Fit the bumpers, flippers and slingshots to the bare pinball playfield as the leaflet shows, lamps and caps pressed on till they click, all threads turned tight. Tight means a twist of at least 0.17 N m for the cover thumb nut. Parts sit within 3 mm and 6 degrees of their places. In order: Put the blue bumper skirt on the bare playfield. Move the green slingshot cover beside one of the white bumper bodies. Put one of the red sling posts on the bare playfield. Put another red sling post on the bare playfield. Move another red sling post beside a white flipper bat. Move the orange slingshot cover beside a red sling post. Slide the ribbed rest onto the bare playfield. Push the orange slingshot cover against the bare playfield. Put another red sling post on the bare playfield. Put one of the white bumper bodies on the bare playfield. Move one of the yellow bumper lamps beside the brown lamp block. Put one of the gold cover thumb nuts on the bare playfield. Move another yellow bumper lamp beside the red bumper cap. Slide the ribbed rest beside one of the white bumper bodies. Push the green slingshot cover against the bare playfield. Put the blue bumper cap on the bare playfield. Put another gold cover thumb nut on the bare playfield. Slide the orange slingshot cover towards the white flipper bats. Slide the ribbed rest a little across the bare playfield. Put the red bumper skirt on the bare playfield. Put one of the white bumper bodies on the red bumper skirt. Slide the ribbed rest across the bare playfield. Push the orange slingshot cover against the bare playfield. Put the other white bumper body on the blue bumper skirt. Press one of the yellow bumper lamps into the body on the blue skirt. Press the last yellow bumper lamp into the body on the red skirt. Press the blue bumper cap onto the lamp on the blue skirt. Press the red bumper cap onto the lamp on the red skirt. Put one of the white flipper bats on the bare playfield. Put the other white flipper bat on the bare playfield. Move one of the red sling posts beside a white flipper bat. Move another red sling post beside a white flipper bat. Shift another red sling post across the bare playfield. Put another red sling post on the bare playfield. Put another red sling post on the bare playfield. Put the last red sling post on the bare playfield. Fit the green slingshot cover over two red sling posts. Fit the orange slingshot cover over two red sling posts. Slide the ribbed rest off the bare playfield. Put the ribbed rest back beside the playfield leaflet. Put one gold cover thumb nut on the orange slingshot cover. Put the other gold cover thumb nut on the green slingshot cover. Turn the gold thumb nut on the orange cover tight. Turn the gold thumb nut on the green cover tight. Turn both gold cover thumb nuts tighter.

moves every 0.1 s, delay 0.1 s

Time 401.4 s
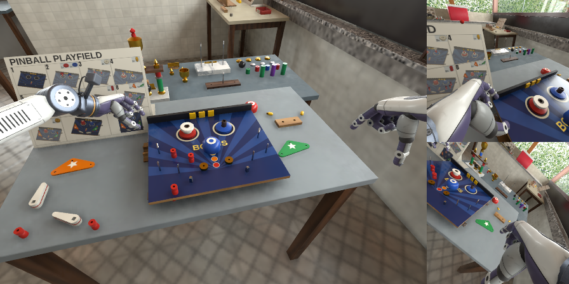C544 R591581334500600500470500595072t515488623i515606623m506543575r490540566l479539559e638576255 L442604386564577502504500400035t515488624i515419625m506456574r490460566l479461560e385558281 E487544

B497556440
B495547449
B495535461
B496521476
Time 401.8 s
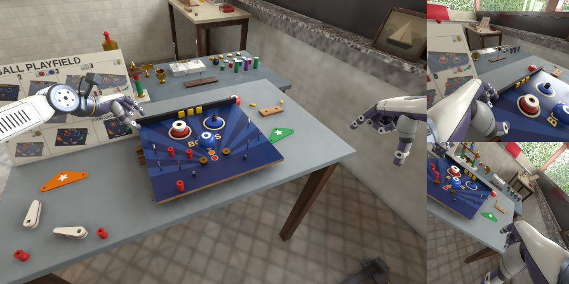C544 R591581334500600500470500595072t515488623i515606623m506543575r490540566l479539559e636576251 L442604386564577502504500400035t515488624i515419625m506456574r490460566l479461560e383558284 E487544

B498509490
hold
hold
hold
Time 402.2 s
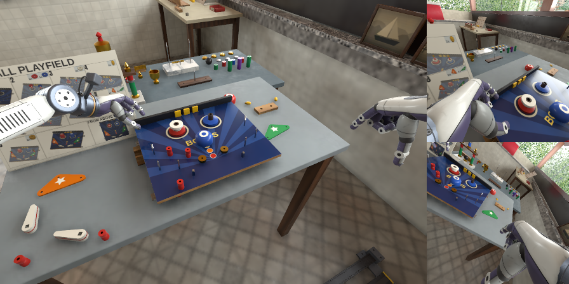C544 R591582334500600500470500595072t515488623i515606623m506543575r490540566l479539559e635576251 L442604386564577502504500400035t515488624i515419625m506456574r490460566l479461560e382558283 E487544

hold
hold
hold
hold
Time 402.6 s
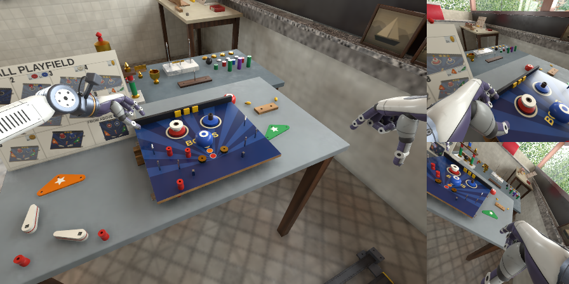C544 R591582334500600500470500595072t515488623i515606623m506543575r490540566l479539559e635576251 L442604386564577502504500400035t515488624i515419625m506456574r490460566l479461560e383558283 E487544

L497501499501501501500
L493502497501503503500
L487503495502506505500
L482504493503508507500e495511494
L476506491504510508500e493518489
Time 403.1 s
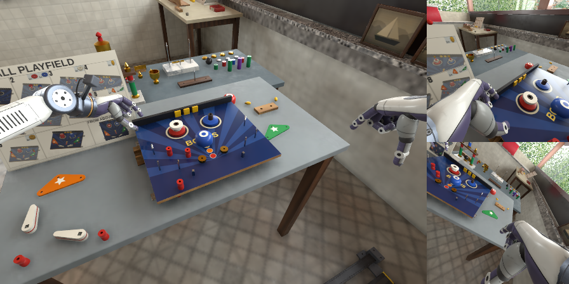C544 R591582334500600500470500595072t515488623i515606623m506543575r490540566l479539559e635576251 L437605384559580500497503400035t515488624i515419625m506456574r490460566l479461560e381560282 E487544

L470508488505512510500e492518488
L463509485506514511500e491518486
L458511481506516512500e491519485
L453512477506517513500e490519482
